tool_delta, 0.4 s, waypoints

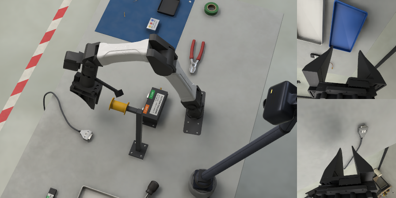R -156 1663 897, -19 93 -30, -31 -35 -88, 30. L -191 1630 377, -1 100 2, -24 1 -97, 75. Camera 1742, 3 87 49, 100 -3 0

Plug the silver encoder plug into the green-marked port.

R481553559471488517500
